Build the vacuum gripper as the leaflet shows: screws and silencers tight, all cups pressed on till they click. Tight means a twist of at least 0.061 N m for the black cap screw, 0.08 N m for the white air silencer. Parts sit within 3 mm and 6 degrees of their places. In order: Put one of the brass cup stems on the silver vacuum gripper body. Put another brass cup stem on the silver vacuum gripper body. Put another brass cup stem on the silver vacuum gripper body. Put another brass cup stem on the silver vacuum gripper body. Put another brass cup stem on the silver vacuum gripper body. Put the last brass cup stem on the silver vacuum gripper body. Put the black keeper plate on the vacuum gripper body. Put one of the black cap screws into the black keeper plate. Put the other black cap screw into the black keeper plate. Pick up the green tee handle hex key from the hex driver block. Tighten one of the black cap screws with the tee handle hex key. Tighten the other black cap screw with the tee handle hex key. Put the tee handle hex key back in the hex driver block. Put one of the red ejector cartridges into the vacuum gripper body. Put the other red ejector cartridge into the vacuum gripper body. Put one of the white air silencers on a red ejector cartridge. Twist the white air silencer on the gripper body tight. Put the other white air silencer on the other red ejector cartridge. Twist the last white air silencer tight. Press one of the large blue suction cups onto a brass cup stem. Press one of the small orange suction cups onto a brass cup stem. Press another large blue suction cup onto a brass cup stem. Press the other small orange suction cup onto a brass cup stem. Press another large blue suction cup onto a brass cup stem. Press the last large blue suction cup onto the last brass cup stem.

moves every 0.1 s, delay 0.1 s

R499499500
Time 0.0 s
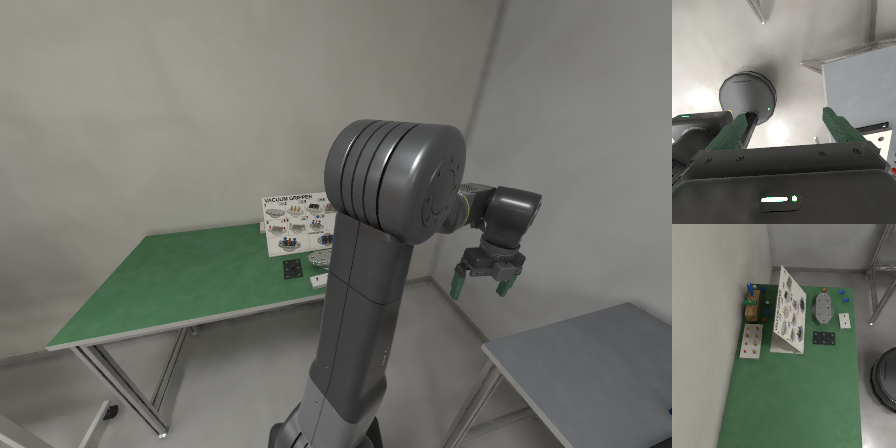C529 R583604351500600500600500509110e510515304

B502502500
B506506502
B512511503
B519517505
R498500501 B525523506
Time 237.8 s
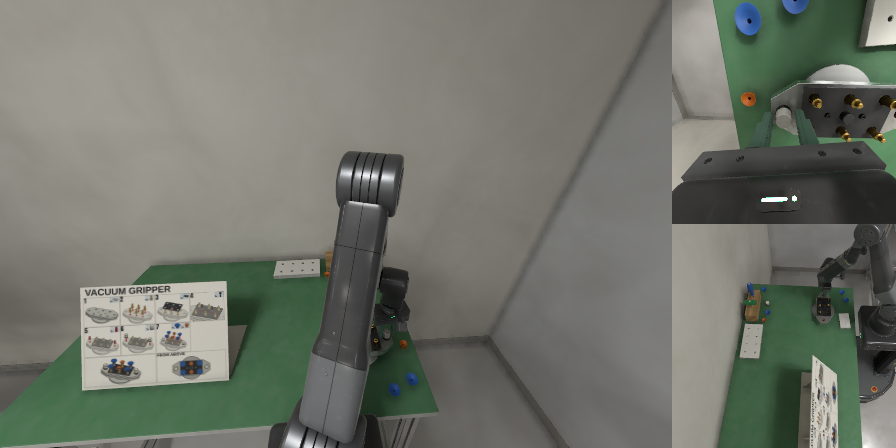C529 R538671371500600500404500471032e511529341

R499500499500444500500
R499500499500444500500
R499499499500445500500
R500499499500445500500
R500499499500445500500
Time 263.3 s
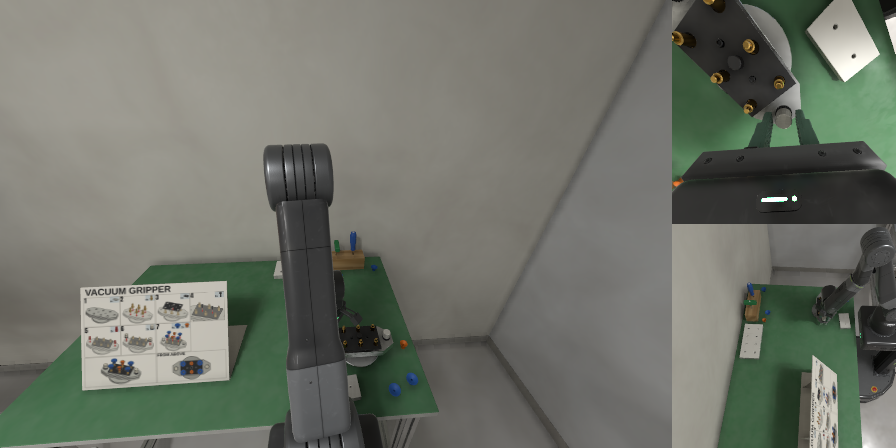C529 R493671367500600500461500408032e482526337

R500500499500444500500
R500499499500444500500
R500499499500445500500
R500499500500445500500
R501500500500444500500
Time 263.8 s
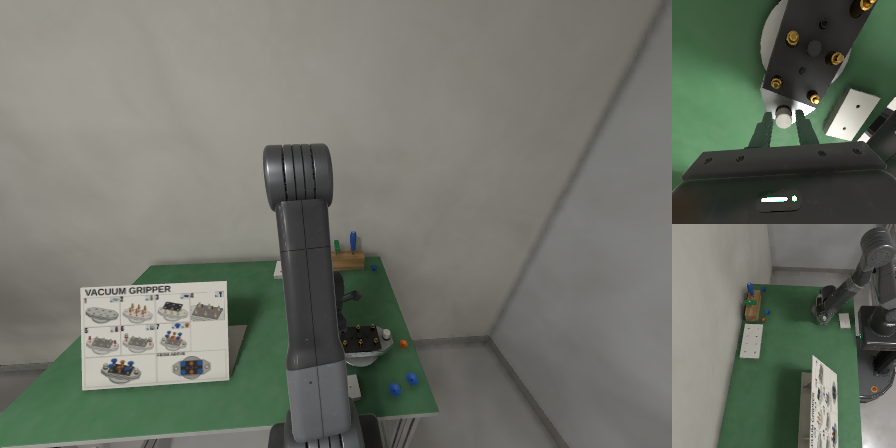C529 R493671367500600500560500420032e482525337

R501500499500444500500
R500500499500445500500
R500499499500445500500
R500499499500445500500
R500500499500445500500
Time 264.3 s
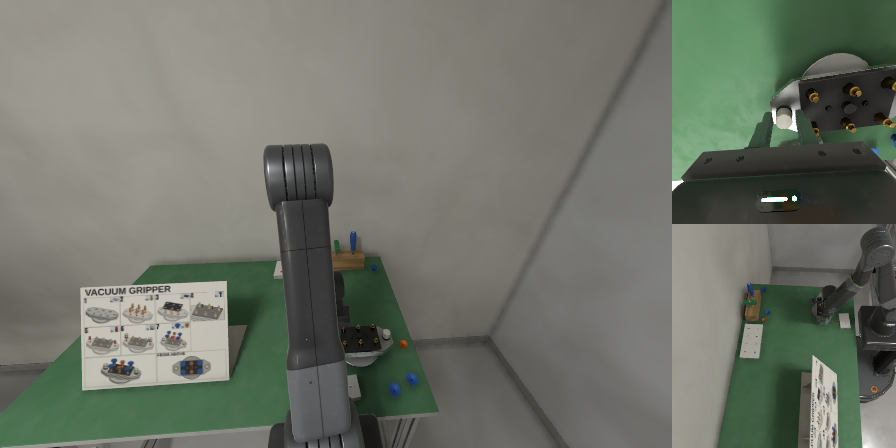C529 R493671367500600500599500512032e482526337

R500500499500444500500
R500500500500444500500
R500499500500445500500
R500499499500445500500
R500499499500444500500
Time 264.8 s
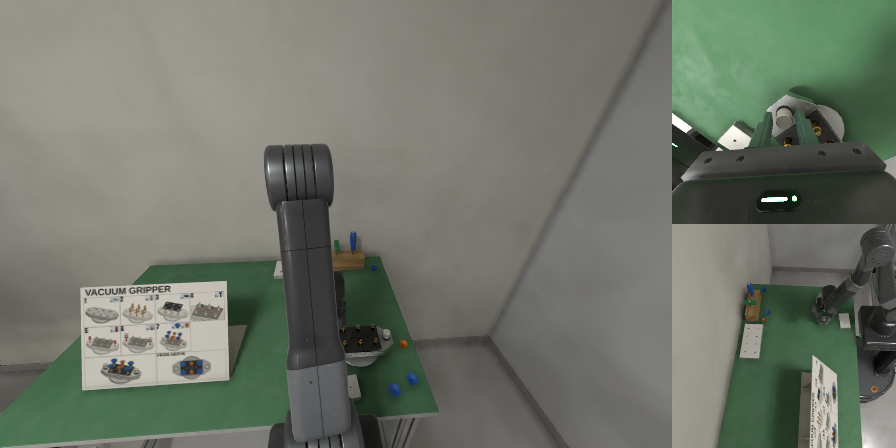C529 R493671367500600500540500592032e482526337

R500500499500444500500
R500500500500445500500
R500500500501445500500
R500499499501445500500
R501499499500445500500
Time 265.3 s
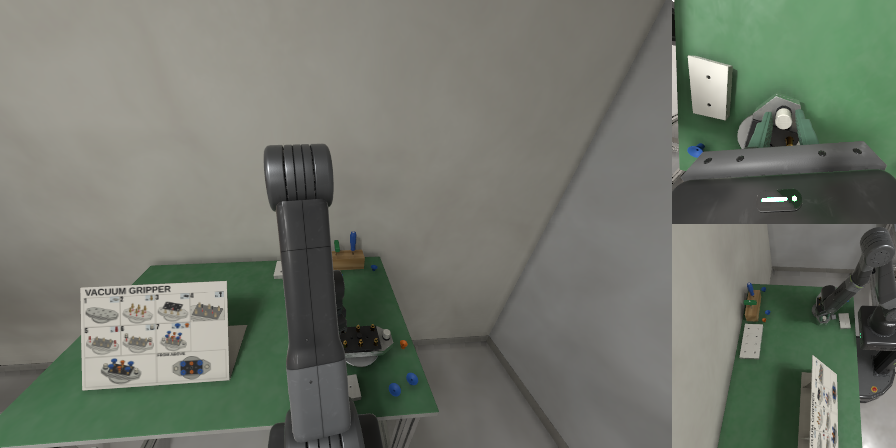C529 R493671367500600500441500581032e482526337

R501500499500444500500
R500500499500448500500
R500500499500468500500
R500499499500489500500
hold
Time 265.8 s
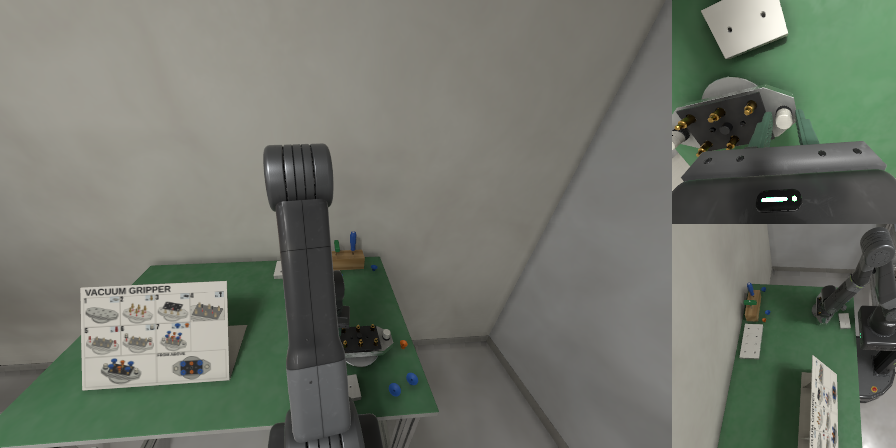C529 R493671367500600500400500504032e482526337

R500500499500500500486
R500500500
hold
hold
hold
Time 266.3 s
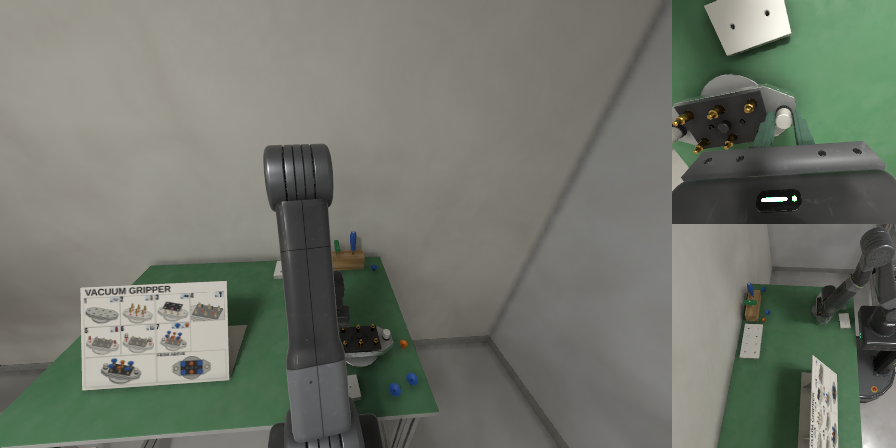C529 R493671367500600500400500502023e482526337

hold
R500499499500504500500
R500500499500523500500
R500500499500544500500
R500500499500554500500
R500500499500555500500
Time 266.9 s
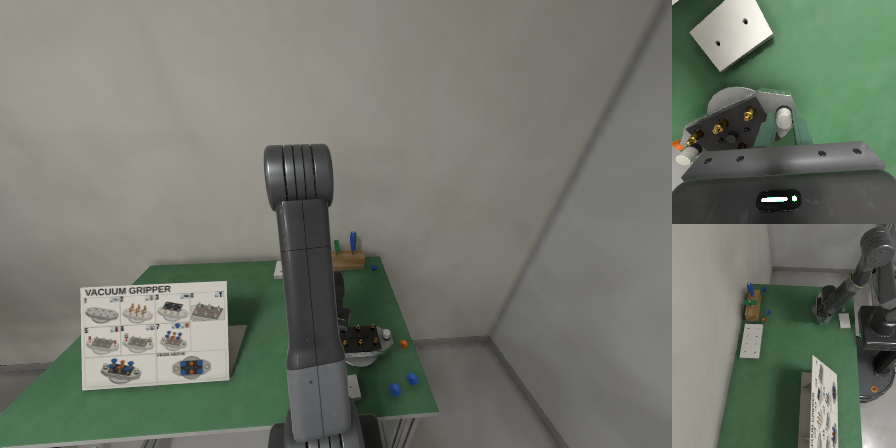C529 R493671367500600500407500536023e482526337

R500500499500555500500
R500500499500555500500
R500500499500556500500
R500500499500556499500
R500500499500555499500
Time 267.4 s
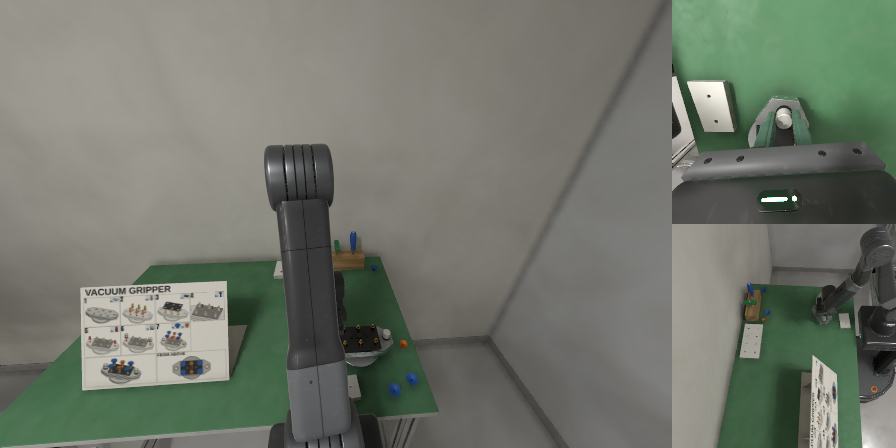C529 R493671367500600500484500599023e482526337

R500500499500555500500
R500500499500556500500
R500500499500556500500
R500500499500555500500
R500500499500555500500
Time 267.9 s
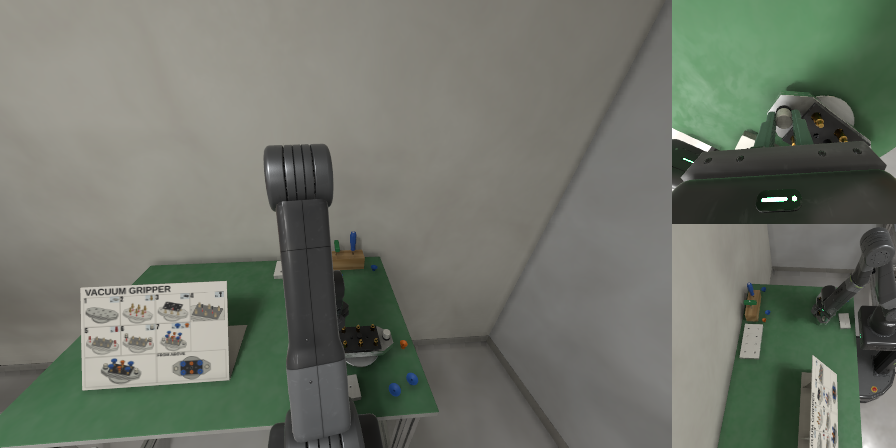C529 R493671367500600500577500564023e482526337

R500500499500556500500
R500500499500556500500
R500500499500555500500
R500500499500555500500
R500500499500556499500
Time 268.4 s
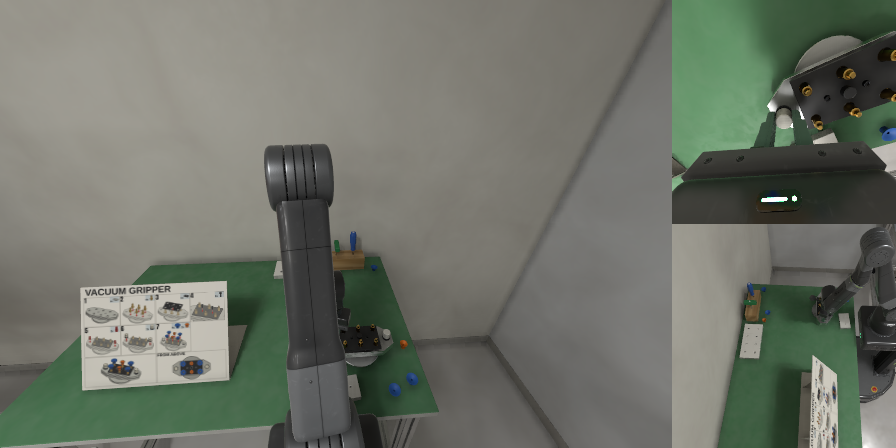C529 R493671367500600500594500466023e482526337

R500500499500556499500
R500500499500555500500
R500500499500555500500
R500500499500556500500
R500500499500556500500
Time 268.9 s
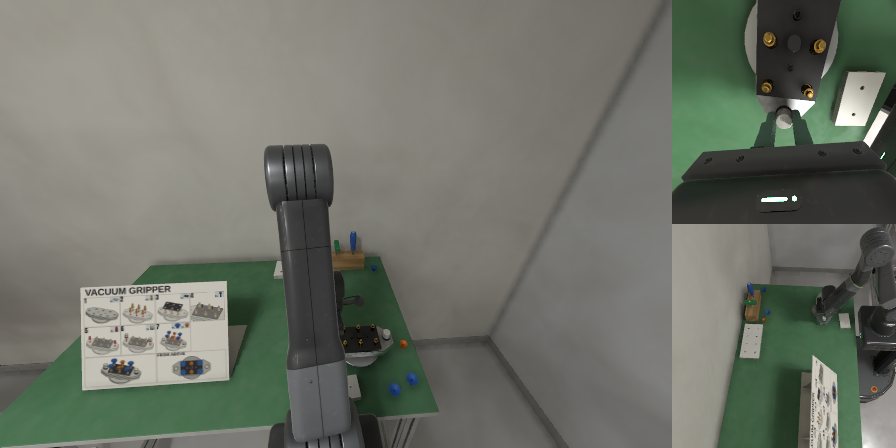C529 R493671367500600500508500400023e482526337

R500500499500555500500
R500500499500555500500
R500500499500556500500
R500500499500552500500
R500500499500532500500
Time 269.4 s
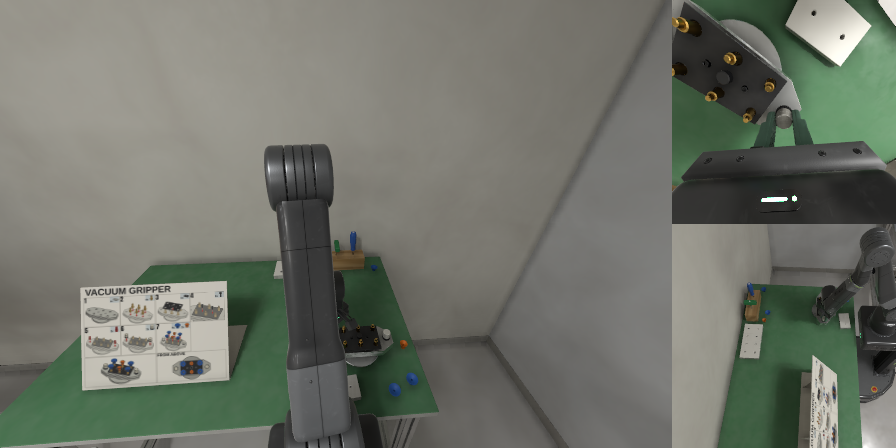C529 R493671367500600500424500435023e482526337

R500499499500511500500
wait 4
R500499498
hold
hold
R500499498500500500510
hold
hold
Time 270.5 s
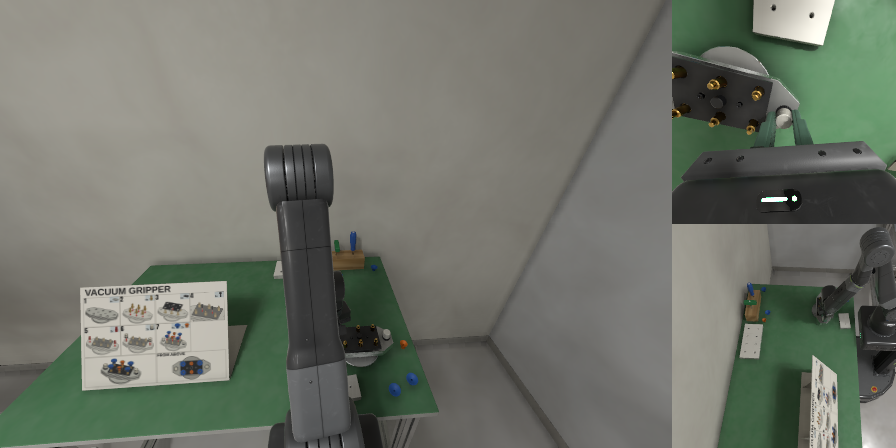C529 R493671367500600500409500459023e482526337

hold
hold
hold
R500499500500488500500
R500499500500466500500
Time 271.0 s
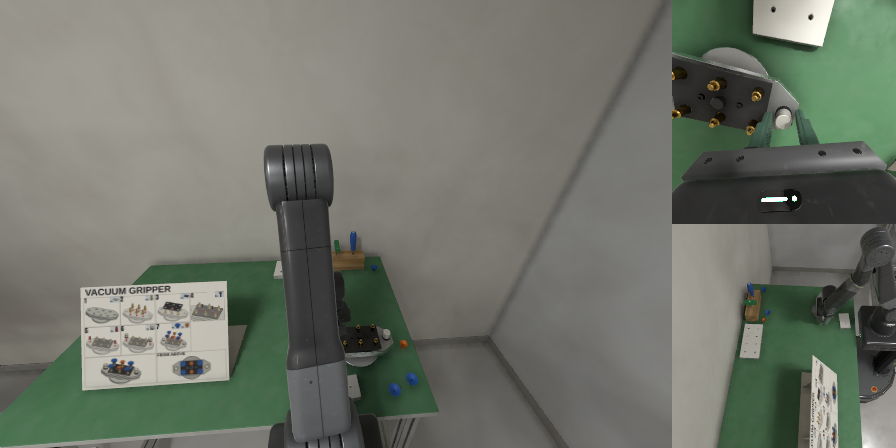C529 R493671367500600500410500457033e482526337

R500500499500450500500
R500500499500445500500
R500500499500445500500
R500499499500445500500
R500499499500444500500
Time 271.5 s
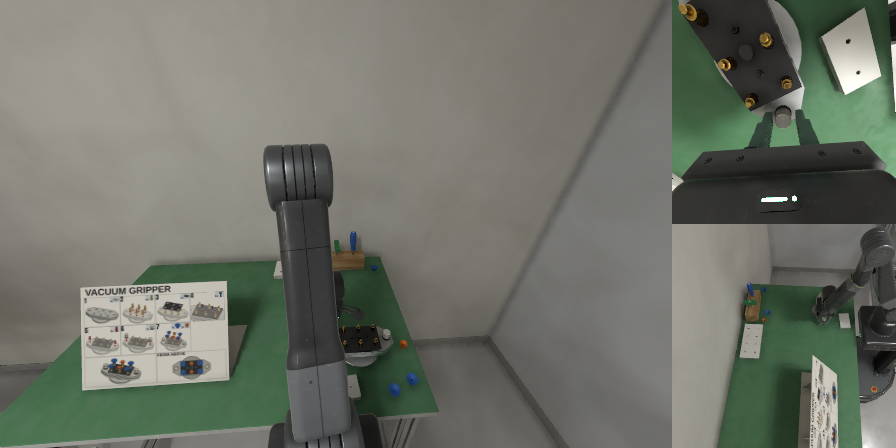C529 R493671367500600500481500402033e482526337

R500500500500444500500
R500500500500445500500
R500500499500445500500
R500499499500444500500
R501499499500444500500
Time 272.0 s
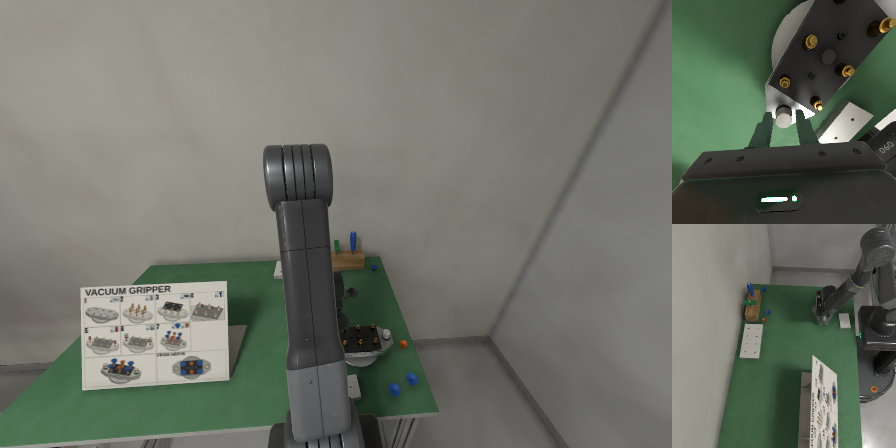C529 R492671367500600500575500434033e482526337

R501499499500445500500
R500500499500445500500
R500500499500445500500
R500500500500445500500
R500499500500444500500
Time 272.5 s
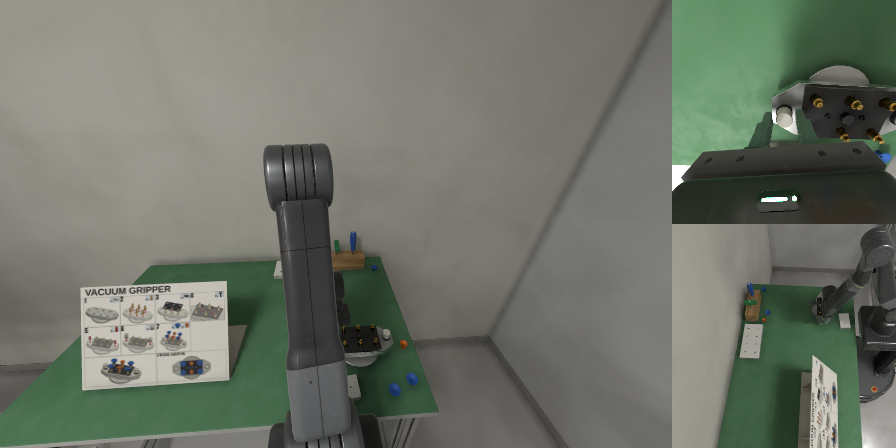C529 R493671367500600500595500532033e482526337

R500499499500444500500
R500500499500445500500
R500500499500445500500
R500500499500444500500
R500499499500444500500
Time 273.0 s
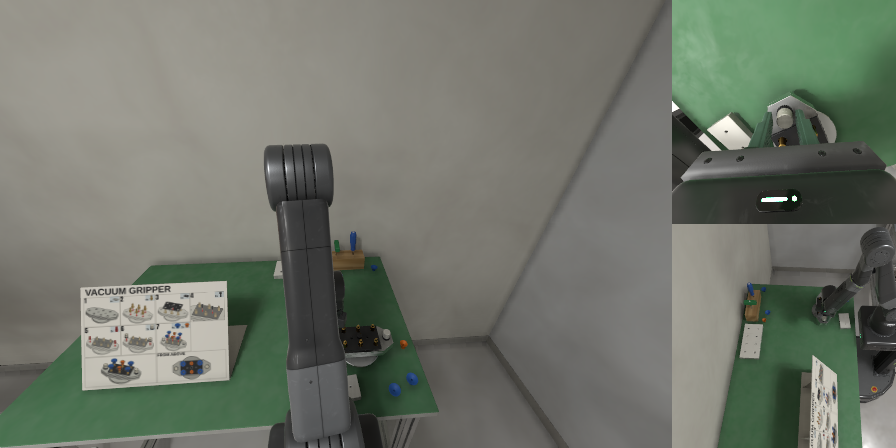C529 R492671367500600500520500598033e482526337

R500499500500445500500
R500500500500445500500
R501500499500444500500
R500500499501444500500
R500499499501445500500
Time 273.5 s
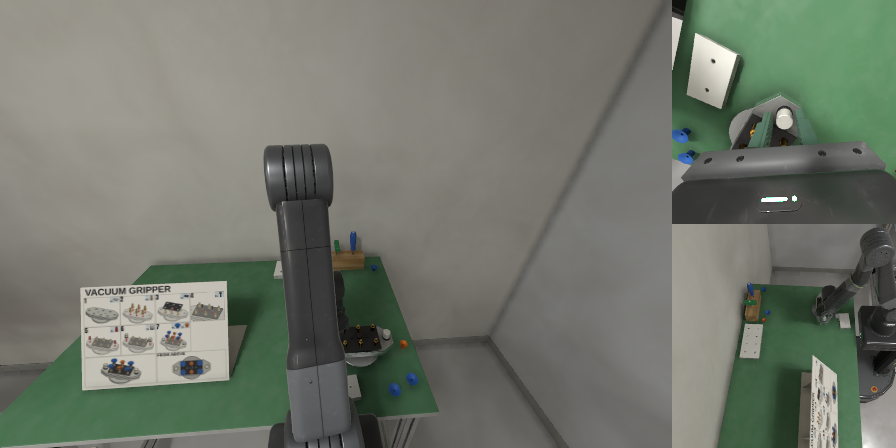C529 R493671367500600499425501566033e482526337

R500499499500445500500
R500499499500457500500
R500500500500479500500
hold
hold
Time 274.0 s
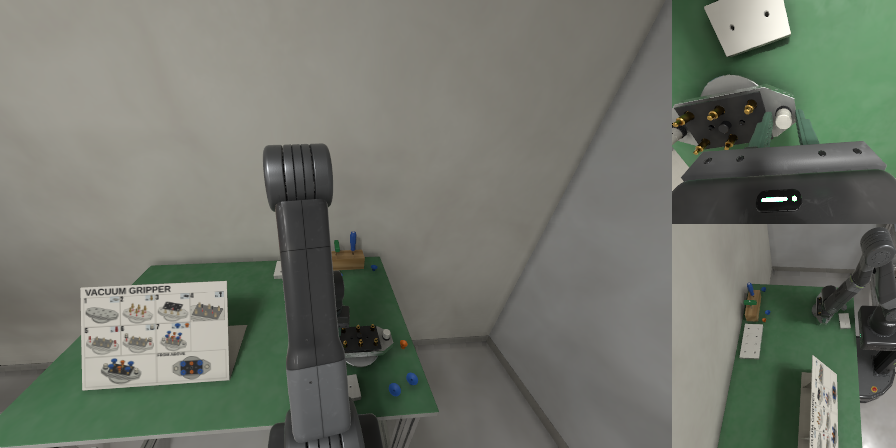C529 R492671367500600500400500502033e482526337

R501499499500500500486
hold
R500500499
hold
hold
hold
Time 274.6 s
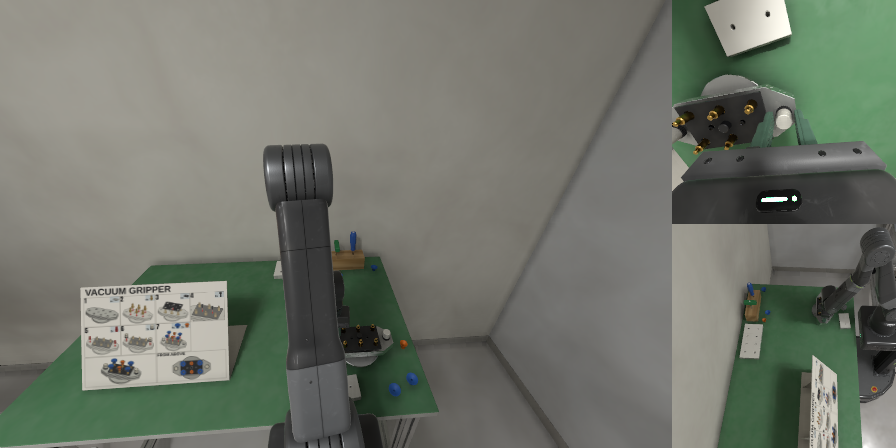C529 R493671367500600500400500502023e482526337

hold
hold
R500499499500513500500
R500499499500535500500
R500499499500550500500
R500499499500555500500
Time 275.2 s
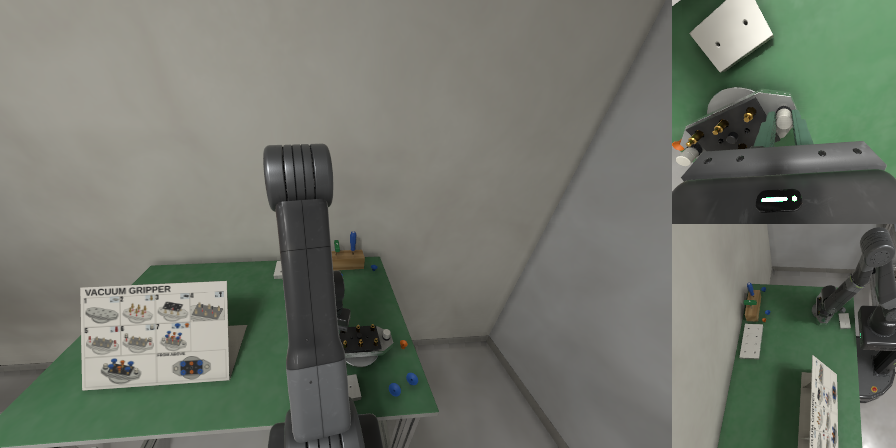C529 R493671367500600500407500535022e482526337

R500499499500556500500
R500500499500555500500
R501500499500555500500
R501500499500556500500
R501499499500556499500
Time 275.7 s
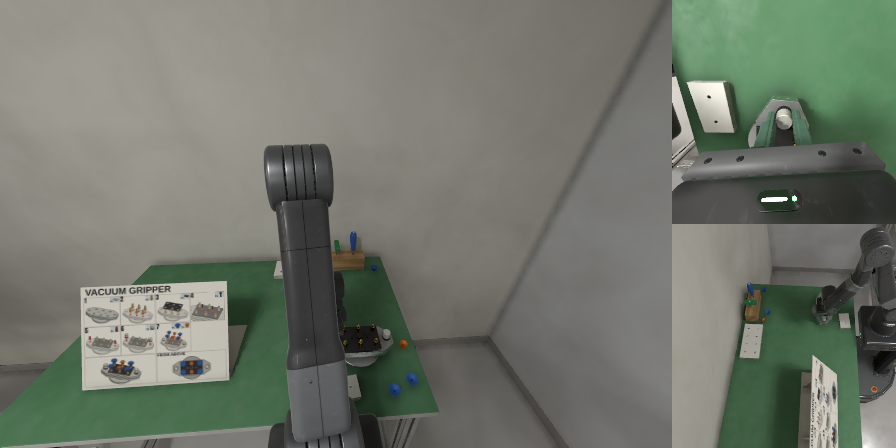C529 R493671367500600500483500599022e482526337

R501499498500555499500
R501499498500555500500
R501499498500556500500
R501499498500556500500
R501499497500555500500
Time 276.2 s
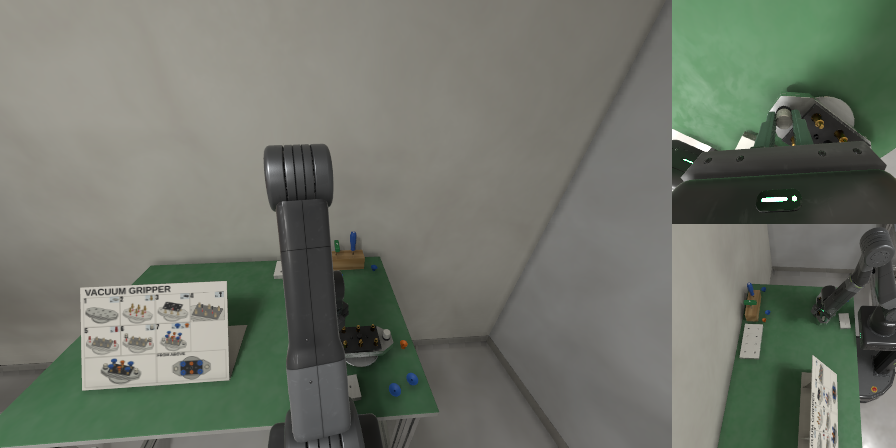C529 R493671367500600500577500564022e482526337

R500499497500555500500
R500499497500556500500
R500499497499556500500
R500500497499555500500
R500500497499555500500
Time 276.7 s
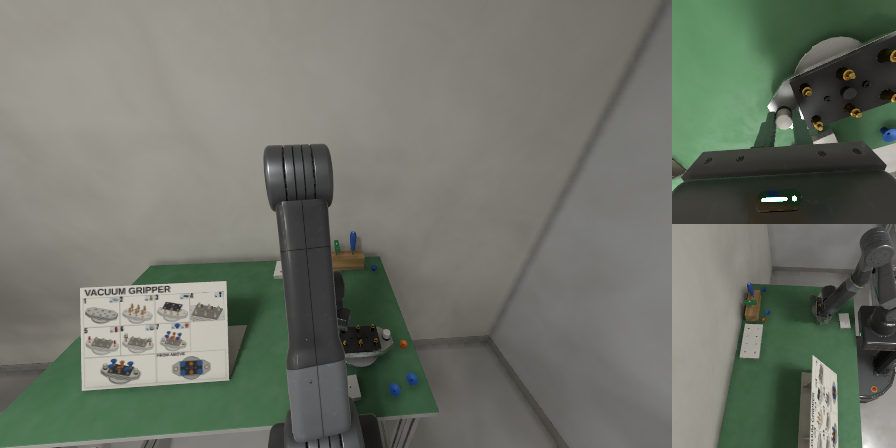C529 R493671367500600500594500466022e482526337

R500500497500556500500
R499500497500556500500
R499500498499555500500
R499500498500555501500
R499500498500555501500
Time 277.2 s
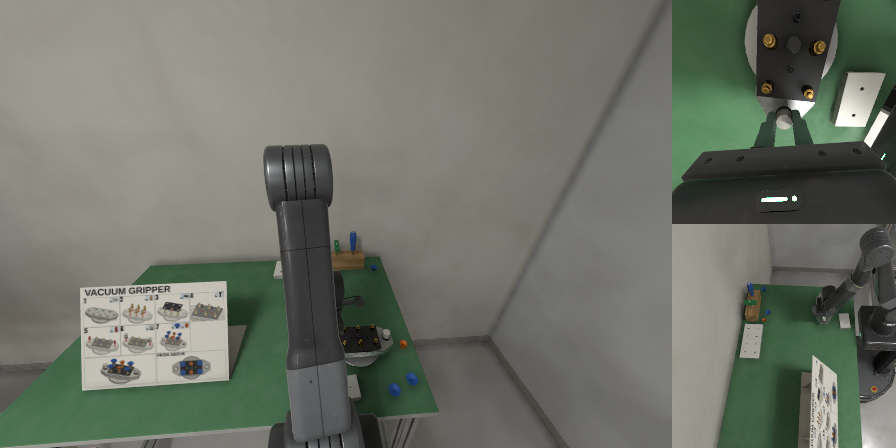C529 R493671367500600500518500402022e481526337

R499500498500556500500
R499500498500556500500
R499499499500555500500
R499499499500555500500
R499499499500543500500
